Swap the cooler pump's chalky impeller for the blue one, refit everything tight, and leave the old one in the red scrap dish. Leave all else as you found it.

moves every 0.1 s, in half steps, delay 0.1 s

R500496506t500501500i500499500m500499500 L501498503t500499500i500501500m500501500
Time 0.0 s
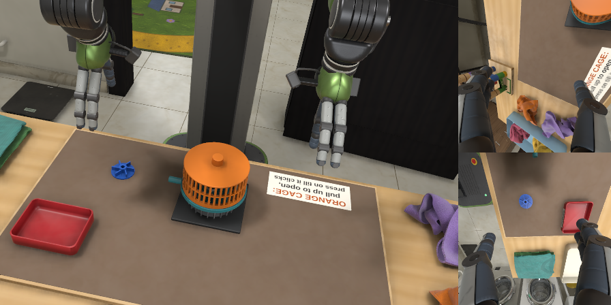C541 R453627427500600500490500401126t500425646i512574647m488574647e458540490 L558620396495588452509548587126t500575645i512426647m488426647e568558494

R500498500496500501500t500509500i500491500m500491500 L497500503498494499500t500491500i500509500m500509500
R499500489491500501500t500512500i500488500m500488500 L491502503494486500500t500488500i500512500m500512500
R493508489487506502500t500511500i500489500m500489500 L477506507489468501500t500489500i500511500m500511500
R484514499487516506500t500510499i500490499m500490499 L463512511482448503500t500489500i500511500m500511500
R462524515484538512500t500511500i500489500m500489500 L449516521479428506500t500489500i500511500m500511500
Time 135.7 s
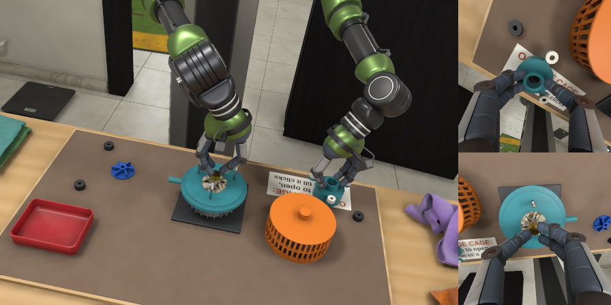C541 R514654415492600502403492522009t500487645i512512647m488513647e468579489 L581667425505600502407505464026t500522645i512478646m488479646e573580503

R500510494499608497500
R502508492499570497500
hold
hold
hold
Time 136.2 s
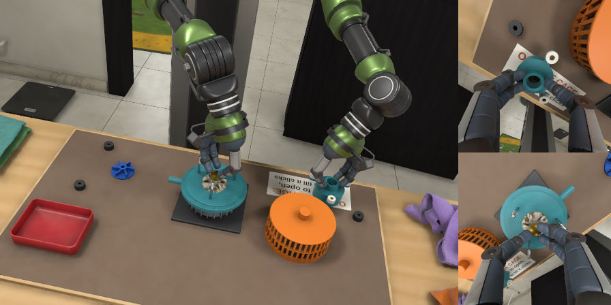C541 R514655414496600505432493573009t500487645i512512647m488513647e467580495 L581667425505600502407505464026t500522645i512478646m488479646e573580503

hold
R501512498
R501518498499498502500
R501518498499486502500
R501514498500470500500 Li500507498
R498512499502436501500
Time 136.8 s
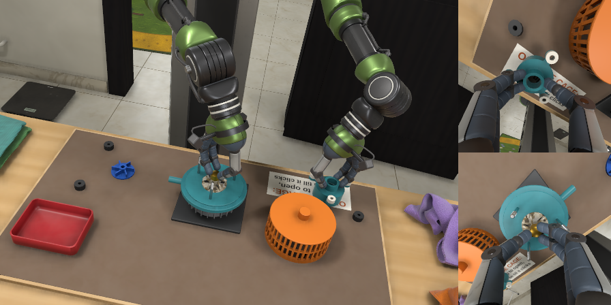C541 R515656415495600505431493572009t500487645i512512647m488513647e467580494 L581667425505600502407505464026t500522645i512478646m488479646e573580503

R500512500502404501500i500500499
R500512500500378500500
R500510500501364498500
R499510502501358498500
R499510502503356499500t500501500i500499500
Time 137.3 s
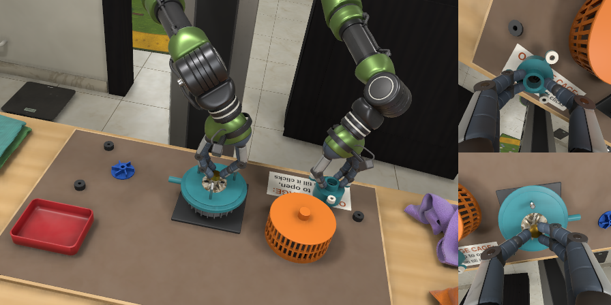C541 R514656415492600500401492508010t500486645i512513646m488513647e468579488 L581667425505600502407505464026t500522645i512478646m488479646e573580503

R497510501503354499500
R498510499502354501500t500502500
R496510499502354501500m500499499
R497510497502356501500
R497512497504356501500t500502500
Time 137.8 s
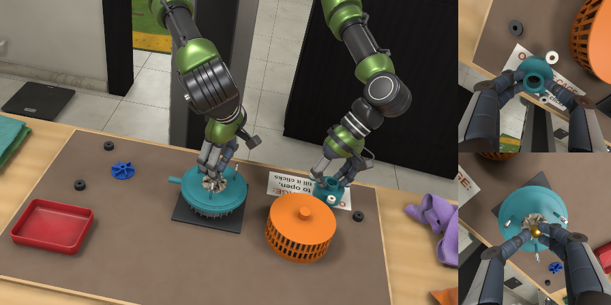C541 R514656416497600492449491414010t500486646i512513646m488513647e474573475 L581667425505600502407505464026t500522645i512478646m488479646e573580503

R497512495503356503500i500498500m500499500
R498510493501356503500t500503500
R496510492501356503500
R496510492501356503500
R498510493501356503500
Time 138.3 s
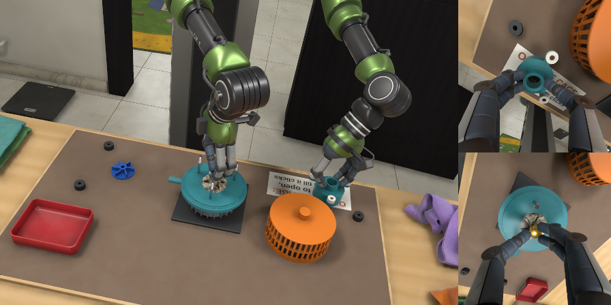C541 R513656416505600493554491416010t500485646i512513647m488513646e481569470 L581667425505600502407505464026t500522645i512478646m488479646e573580503

R497510495501390503500t500504499
R499510496501438503500i500498500m500499500
hold
hold
Rt500503498m500498500
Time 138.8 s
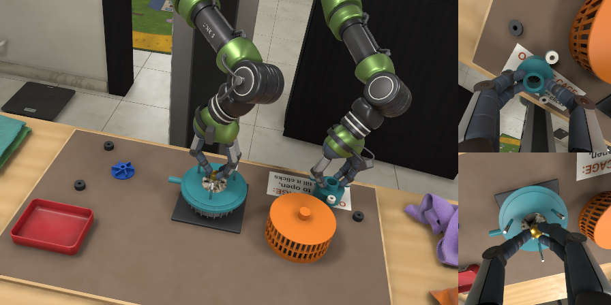C541 R513656415507600498596493472009t500486646i512513647m488513647e482571474 L581667425505600502407505464026t500522645i512478646m488479646e573580503

Ri500498499m500499500
Rt500495498i500506499m500506500
Rt500494499i500507499m500507500
Rt500493499i500508499m500508500
Rt500496501i500504500
R502508494m500501500
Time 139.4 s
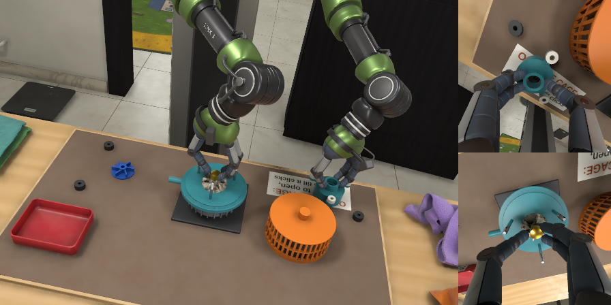C541 R513657416507600498596493472020t500481644i512518646m488519647e482571475 L581667425505600502407505464026t500522645i512478646m488479646e573580503

R502512494
R502514494
R502514494
hold
hold
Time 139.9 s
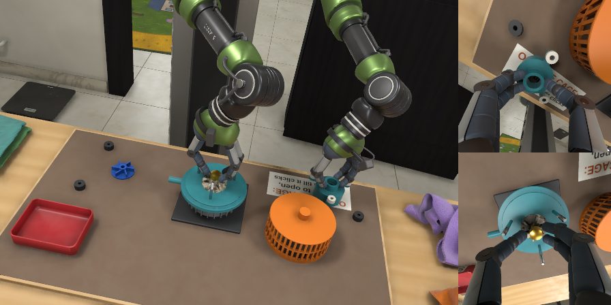C541 R513658416507600498596493472024t500479645i512520646m488520647e483570474 L581667425505600502407505464026t500522645i512478646m488479646e573580503

hold
Rt500505500i500495500m500495500
Ri500490500
R502508494500498500500t500505500i500496500m500495500
R502508494500496500500t500505500i500496500m500495500
R502506494500490500500t500501500i500499500m500499500
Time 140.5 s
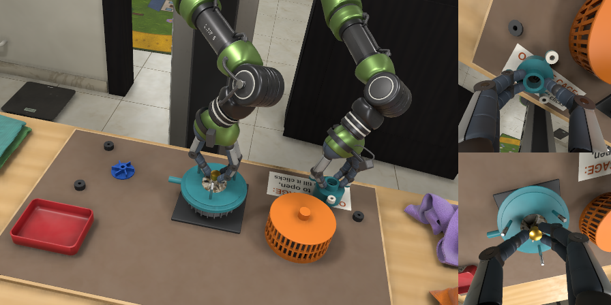C541 R513658415507600498596493473015t500483646i512515647m488516647e483570474 L581667425505600502407505464026t500522645i512478646m488479646e573580503

R502506494500480500500t500504498i500496499m500497499
R502506494500454500500t500507496i500493497m500494497
R500506494500428500500t500510496i500492497m500492497
R500506494500410500500t500508497
R502506494499404502500t500508497
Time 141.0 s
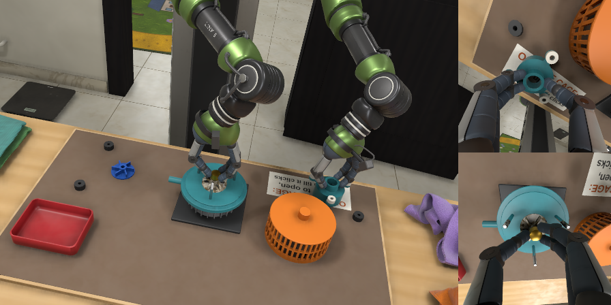C541 R513658415507600501600493505011t500485645i512513646m488514646e482572477 L581667425505600502407505464026t500522645i512478646m488479646e573580503

R502506494497404501500
R502506494498404499500
R502506494500404500500
R502504494500408500500
R501502496500436500500
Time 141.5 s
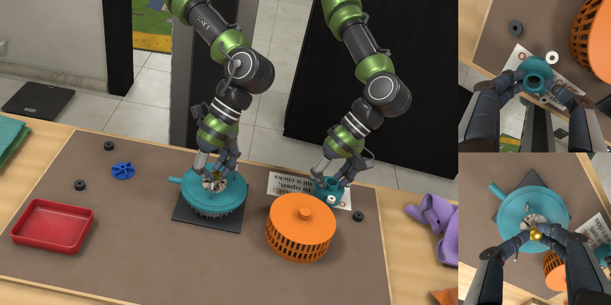C541 R513658415505600505569493572011t500485645i512513646m488514646e476577486 L581667425505600502407505464026t500522645i512478646m488479646e573580503

R501500496498468499500
hold
hold
hold
R499492496
R499478497
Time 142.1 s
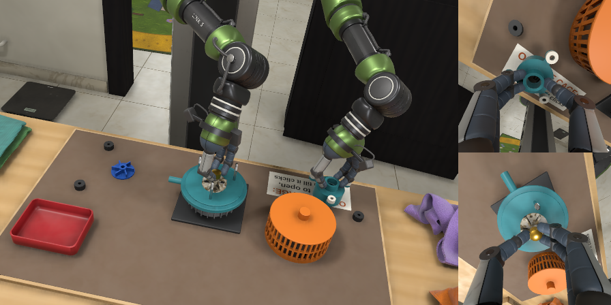C541 R514657415504600506553493585011t500485645i512513646m488514646e473578490 L581667425505600502407505464026t500522645i512478646m488479646e573580503

R499464497
R498458499
R492452504
R481452515
R451468541
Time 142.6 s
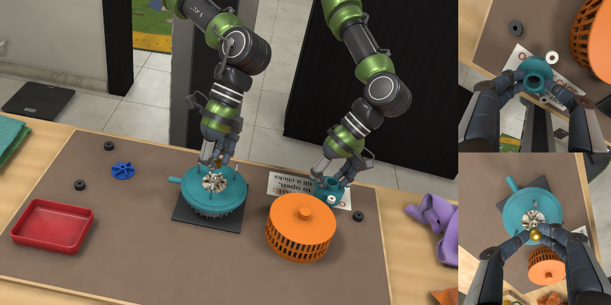C541 R513649415504600505553494585011t500485645i512513646m488514646e472579492 L581667425505600502407505464026t500522645i512478646m488479646e573580503

R421490569
R400510588
R395526592499500502500
R403558586
R415590574499500502500
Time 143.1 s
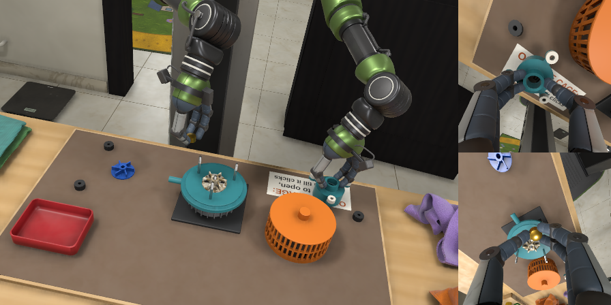C541 R496645430504600505553494585011t500485645i512513646m488514646e459582511 L581667425505600502407505464026t500522645i512478646m488479646e573580503

R430614560499500502500
R444622549
R461612536497500501500
R476594524
R489570509
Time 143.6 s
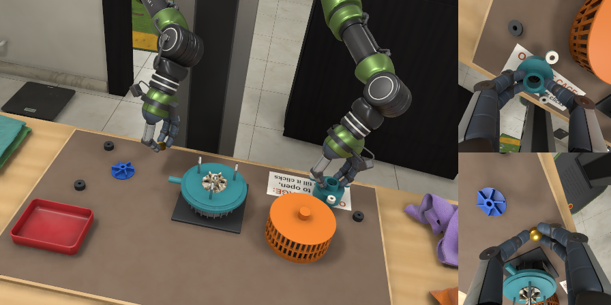C541 R481668444503600504553495585011t500485645i512513646m488514646e452582523 L581667425505600502407505464026t500522645i512478646m488479646e573580503

R496550501
R499530497
hold
hold
Rt500507498m500492497
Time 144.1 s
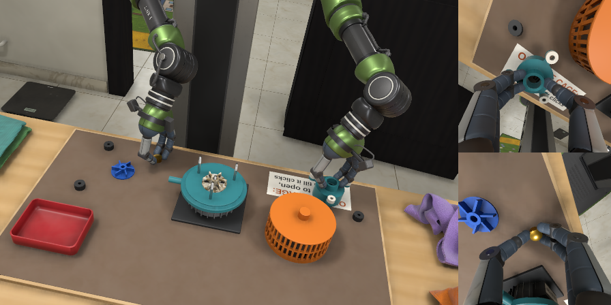C541 R479678446502600503553496585011t500486644i512513646m488514647e453582522 L581667425505600502407505464026t500522645i512478646m488479646e573580503

hold
Rt500505499i500495499m500494498
Rt500502499i500498499m500498499
Rt500499500i500501500m500501500
Rt500498500i500502500m500502500
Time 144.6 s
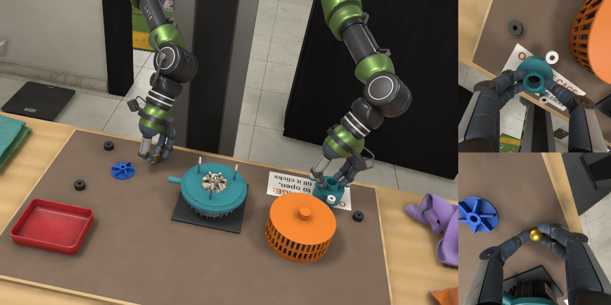C541 R479678446502600503553496585012t500485645i512513646m488515647e453582522 L581667425505600502407505464026t500522645i512478646m488479646e573580503

R501504498t500496500i500503500m500503500
R499492497t500495500i500504500m500504500
R501478498t500485501i500515500m500513500
R502456494500498500500t500481501i500519500m500518500
R509438490500490500500t500485501m500515500
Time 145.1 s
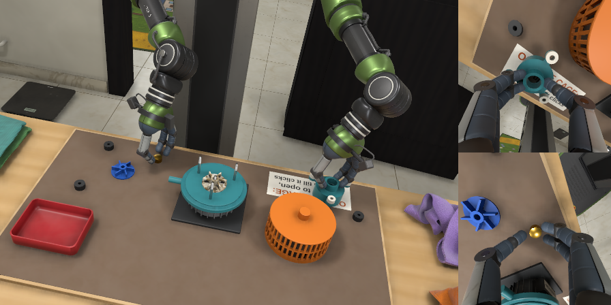C541 R479675446502600503553496585031t500475645i512523647m488523647e452582523 L581667425505600502407505464026t500522645i512478646m488479646e573580503

R524416476497468501500
R544400460495446503500
R565396443495432503500m500501500
R580404429495430503500
R597432416496438501500
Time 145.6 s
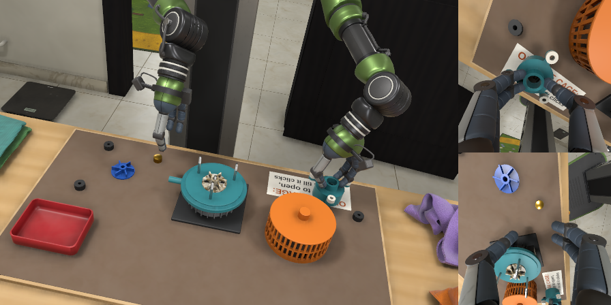C541 R488654438500600501522499597054t500464646i512535646m488535647e451581525 L581667425505600502407505464026t500522645i512478646m488479646e573580503

R605460408496450501500
R602484411496462499500
R591496420496470499500
R566502439496480499500
R544502462498488499500
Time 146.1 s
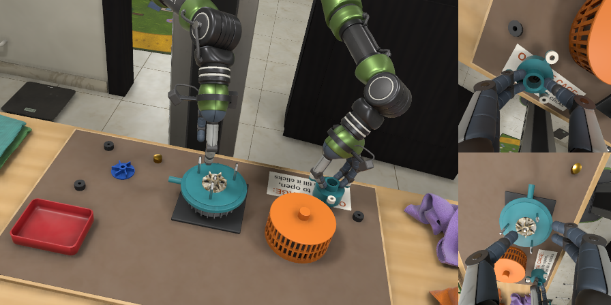C541 R510646420500600498488502599054t500464646i512535646m488535647e461582508 L581667425505600502407505464026t500522645i512478646m488479646e573580503

R521504480
R510504489501496498500
hold
hold
hold
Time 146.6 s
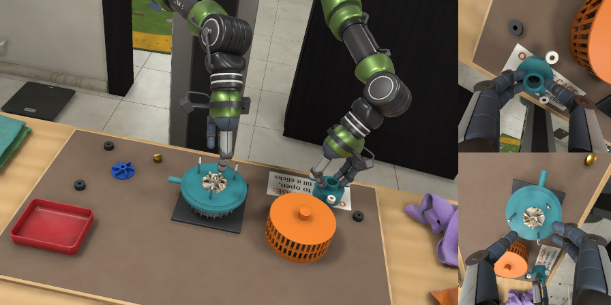C541 R514646416500600498484502599054t500464646i512535646m488535647e464582502 L581667425505600502407505464026t500522645i512478646m488479646e573580503

hold
hold
R499532497
R499558496500502500500
R499572496
R501566496
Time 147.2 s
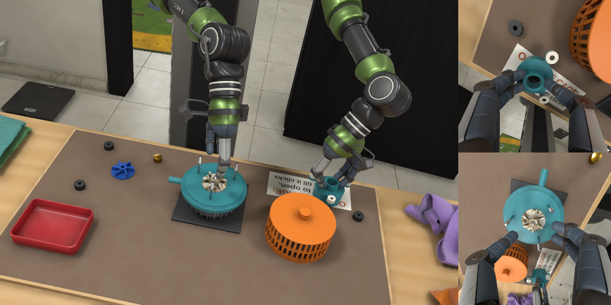C541 R514652416500600498484502599054t500464646i512535646m488535647e465581501 L581667425505600502407505464026t500522645i512478646m488479646e573580503

R501556496
R501544498
R499532497
R499522497
hold
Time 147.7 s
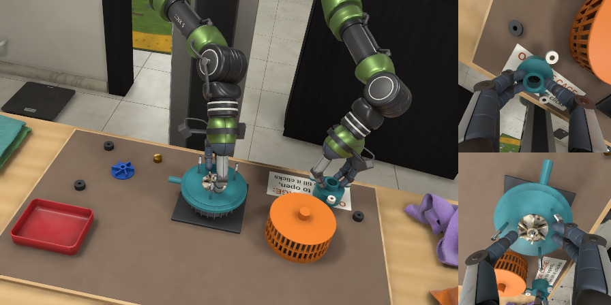C541 R514661416500600498484502599054t500464646i512535646m488535647e466581499 L581667425505600502407505464026t500522645i512478646m488479646e573580503

hold
R501506496 Li500508498m500506499
hold
hold
Rt500505500i500495500m500495500
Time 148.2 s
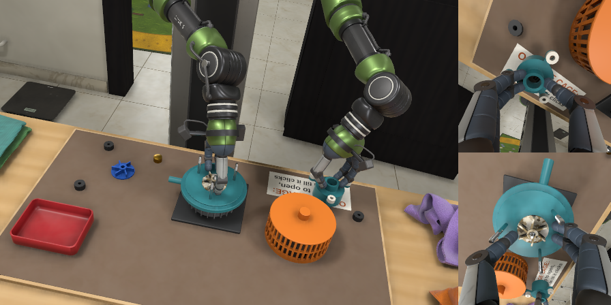C541 R514662416501600498485503599054t500464646i512535646m488535647e466581499 L581667425505600502407505464026t500522645i512479646m488479646e573580503

hold
Rt500505500m500495500
Rt500506500i500495500m500494500
Rt500506500i500495500m500494500
Rt500506500i500495500m500494500
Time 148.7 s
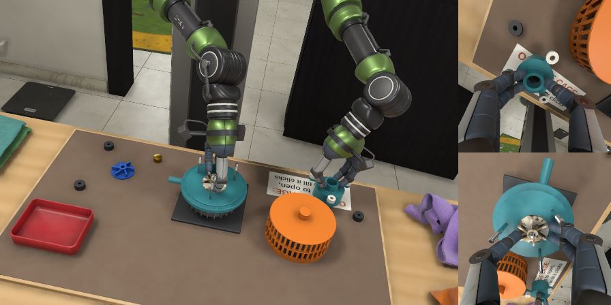C541 R514662416501600498485503599041t500471646i512529646m488529647e467581499 L581667425505600502407505464026t500522645i512479646m488479646e573580503

Rt500506500i500495500m500494500
Rt500501499i500499500m500499499
Rt500504499i500498500m500497499
Rt500506498i500496499m500495498
Rt500505499i500497499m500496499
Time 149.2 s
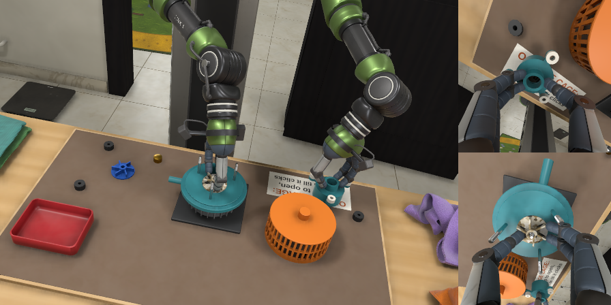C541 R514662416501600497485503599034t500475645i512526647m488526647e466581499 L581667425505600502407505464026t500522645i512479646m488479646e573580503

Rt500503499i500498499
Rm500496499
R499504496
R499494496t500504499i500497499m500495499
R499480496i500497500
R501466496
R501456498
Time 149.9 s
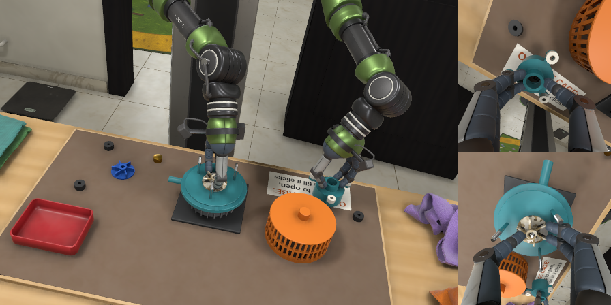C541 R514660416501600498485503599031t500477645i512525646m488525646e466581499 L581667425505600502407505464026t500522645i512479646m488479646e573580503

R501452498i500496499m500494499
R495452496500502500500i500497499m500495499
R478456489500506500500
R452462478500510500500
R417478465498518499500
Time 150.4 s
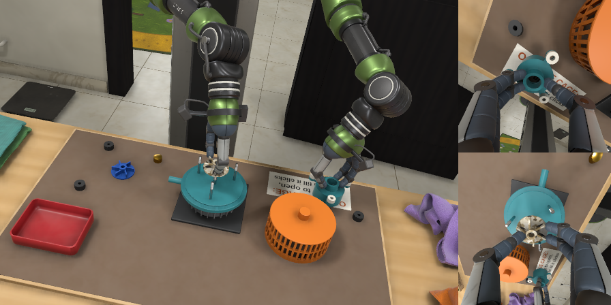C541 R513649416501600497486503599031t500477645i512525646m488525647e464582502 L581667425505600502407505464026t500522645i512479646m488479646e573580503

R387494453499526497500
R367508444499534497500
R361516443497542497500
R361526443495552496500
R362536445494562498500t500505499m500494499
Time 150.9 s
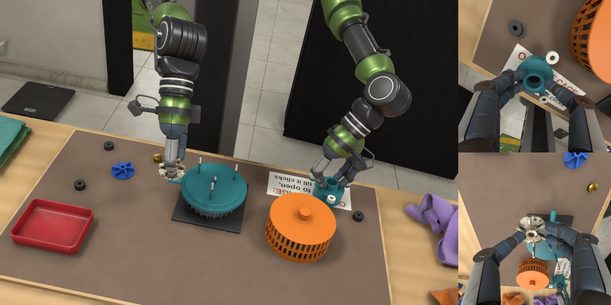C541 R489646406502600496507504600031t500477645i512525646m488525647e461582502 L581667425505600502407505464026t500522645i512479646m488479646e573580503

R364544446492572498500i500496499
R367550444492576498500
R367552443490578499500t500506498m500493498
R367552444491576501500
R378548448491570501500
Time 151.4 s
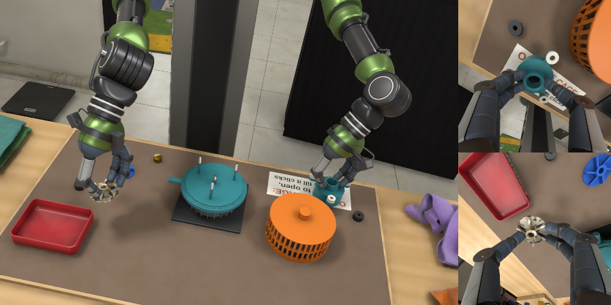C541 R458655394502599490557507582031t500477645i512524646m488524647e459580493 L581667425505600502407505464026t500522645i512479646m488479646e573580503

R395544454493560502500
R429540467495542503500
R462536480497524503500
R485526489
R494518492499504502500t500504500i500498500m500495499
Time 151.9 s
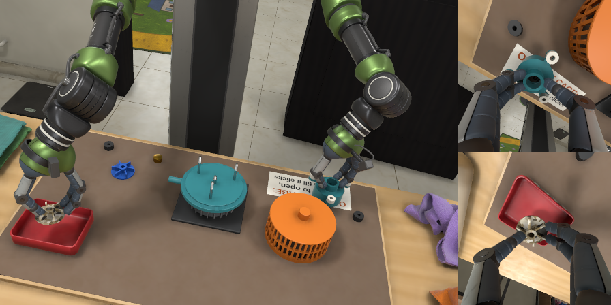C541 R437663386496599485585511551030t500477645i512524646m488524646e457576478 L581667425505600502407505464026t500522645i512479646m488479646e573580503

hold
Rt500504499
hold
hold
hold
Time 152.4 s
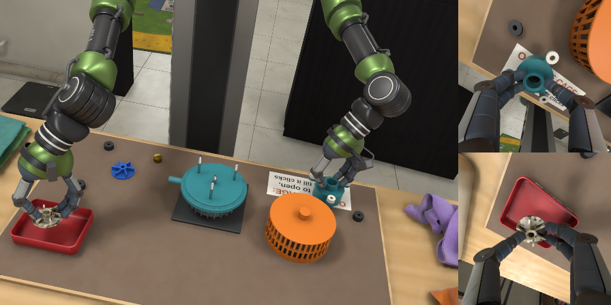C541 R436665386495599485586512550031t500477645i512525646m488524647e456575476 L581667425505600502407505464026t500522645i512479646m488479646e573580503

R500526494
R499544491
R499556491
R497552491
R499544491498500499500
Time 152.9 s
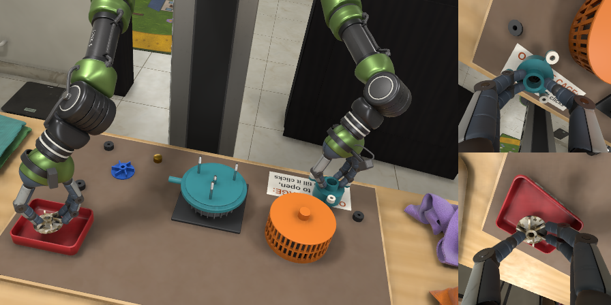C541 R436669386495599485586512550031t500477645i512525647m488524647e456573472 L581667425505600502407505464026t500522645i512479646m488479646e573580503

R499536491
R501530492
R499524491
hold
hold
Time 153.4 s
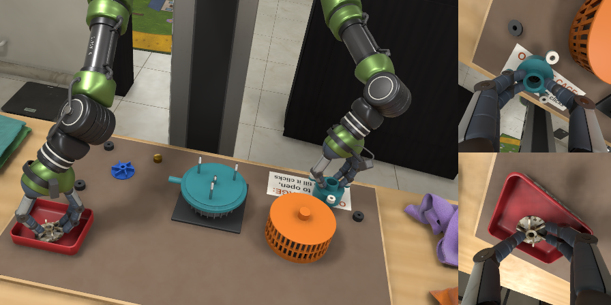C541 R436675385496599484586512550031t500477645i512525647m488524647e456570466 L581667425505600502407505464026t500522645i512479646m488479646e573580503

hold
Rt500503499m500496499
Rt500501500i500499500m500499500
Rt500499500i500501500m500501500
Rt500498500i500502500m500502500
R501502492t500497500i500504500m500503500
R501488492t500496500i500505500m500504500
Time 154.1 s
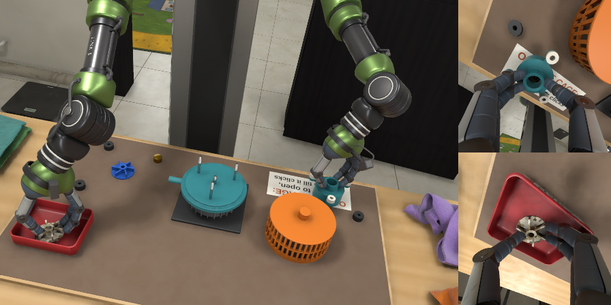C541 R436675385496599484586512550033t500475645i512525647m488526647e456570466 L581667425505600502407505464026t500522645i512479646m488479646e573580503

R500470494t500496500i500503500
R502456501502500501500t500496500 Lm500507497
R515458524504500499500
R530470550504502499500
R547490582507502498500
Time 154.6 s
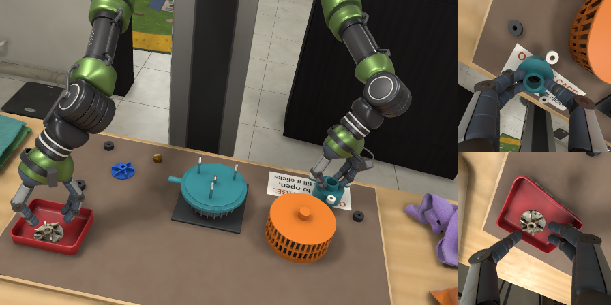C541 R436667387496599485586511550042t500470645i512529647m488529647e456575476 L581667425505600502407505464026t500522645i512479646m488479646e573580503

R557502603509502499500
R564512615511502499500
R565514618511502499500
R565516618511502497500
R564516615509502497500
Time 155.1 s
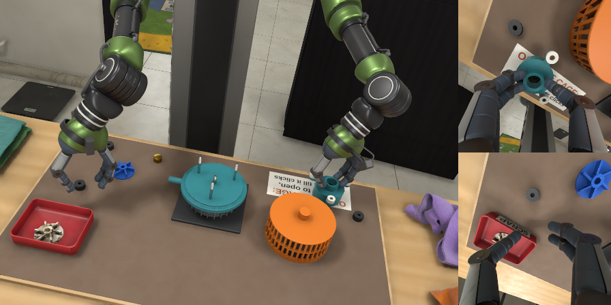C541 R449666410496600492587508549043t500469645i512529647m488529647e459581499 L581667425505600502407505464026t500522645i512479646m488479646e573580503

R559516605509502497500
R549518589509502499500
R532520559507502498500
R515522530
R506520508
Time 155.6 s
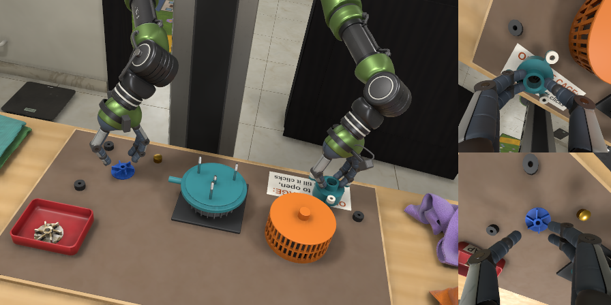C541 R461668433497600498587504548043t500469645i512529647m488529647e457582515 L581667425505600502407505464026t500522645i512479646m488479646e573580503

R504516501
hold
R501506498
hold
hold
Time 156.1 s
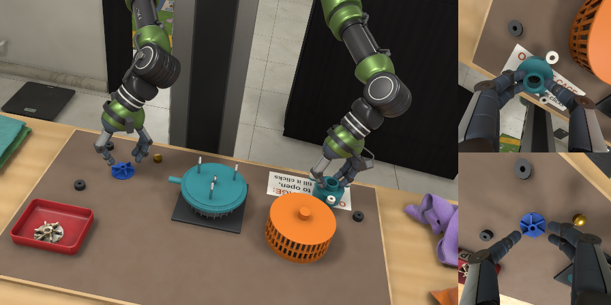C541 R462670434498600498588503548043t500469645i512529647m488529647e457582515 L581667425505600502407505464026t500522645i512479646m488479646e573580503

hold
R499526496t500496500i500504500m500504500
R499544496
R499546496m500503500
R501534496 Lm500506499
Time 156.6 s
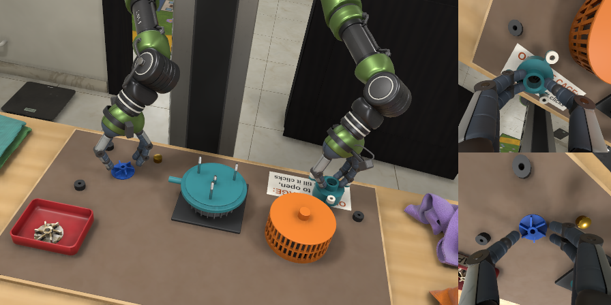C541 R462675434498600499588503548049t500466645i512532647m488532647e457582514 L581667425505600502407505464026t500522645i512479646m488479646e573580503

hold
R501510498
hold
R499506497
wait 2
Rt500504500i500496500m500495500
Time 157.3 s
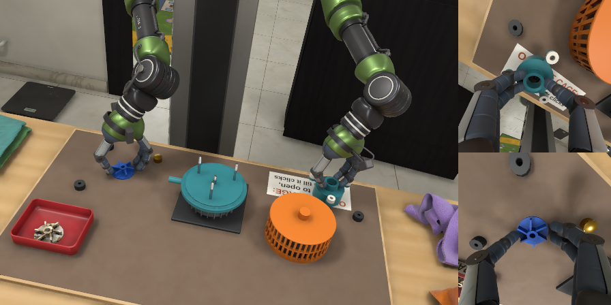C541 R462677434498600498588503548050t500466645i512533647m488533647e458582512 L581667425505600502407505464026t500522645i512479646m488479646e573580503

Ri500495500
Rt500505500i500495500m500495500
Rt500504500i500495500m500495500
Rt500505500i500495500m500495500
Rt500504500i500495500m500495500
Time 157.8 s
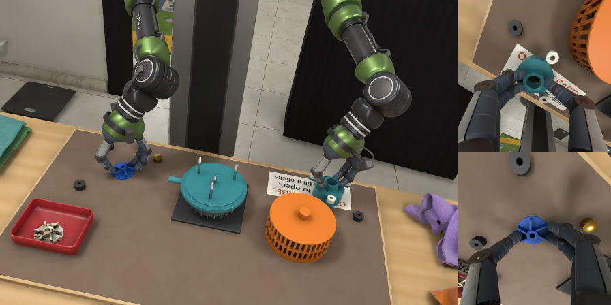C541 R462677434498600498588503548039t500471645i512527647m488527647e458582512 L581667425505600502407505464026t500522645i512479646m488479646e573580503

Rt500499500i500495500m500499500
Rt500503499i500498499m500497499
Rt500507498i500496498m500495498
Rt500509498m500495498
Ri500496499m500495499
hold
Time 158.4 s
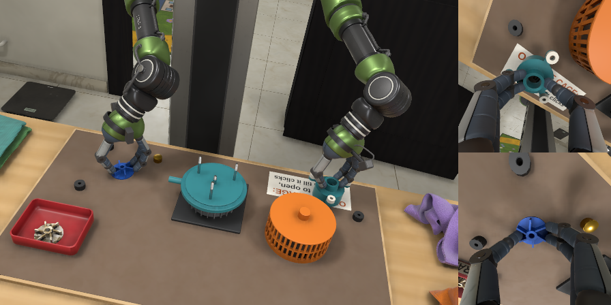C541 R462677434498600499588503548036t500471645i512525646m488525646e458582512 L581667425505600502407505464026t500522645i512479646m488479646e573580503

hold
R501494498i500495499
R501480498
R503460497500498500500
R511446493500496500500
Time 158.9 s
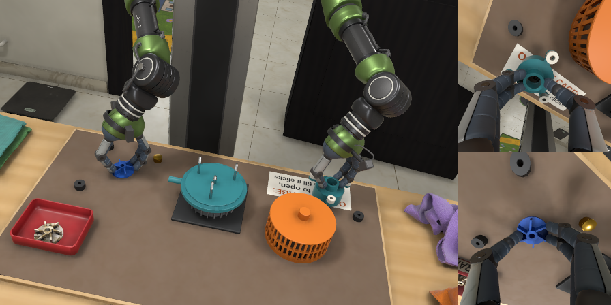C541 R462675434498600499588503548036t500472645i512526646m488525647e457582513 L581667425505600502407505464026t500522645i512479646m488479646e573580503

R535430484500484500500
R560422475502472501500
R584416468502462501500
R596414462500460500500
R608424459500460500500
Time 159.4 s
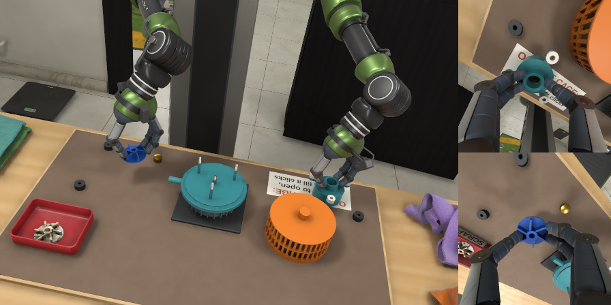C541 R471659431497600498580503560036t500472645i512526646m488525647e456582515 L581667425505600502407505464026t500522645i512479646m488479646e573580503

R617438456501462498500i500495499m500495499
R627462453501468498500t500503500i500496500m500496500
R629482453501476498500t500501502i500498501m500497501
R593498467500486500500i500498501m500497501
R548502482t500502501i500498501m500497500
